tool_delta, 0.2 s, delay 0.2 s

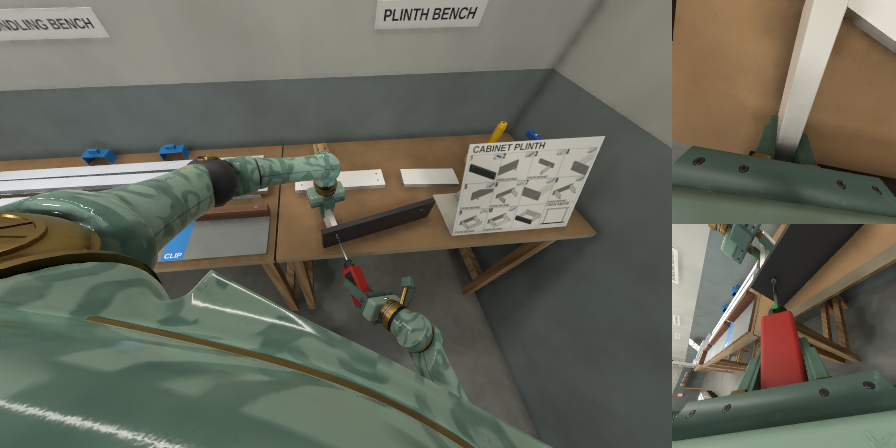R 51 614 218, -60 40 69, 73 62 27, 42. L -33 623 475, -2 100 0, 94 2 33, 18. Base. Head 25 55. Camera 667, 0 82 57, 100 0 0

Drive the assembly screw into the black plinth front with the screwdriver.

R504499507501500503490 L495502500498499500482 B500500500
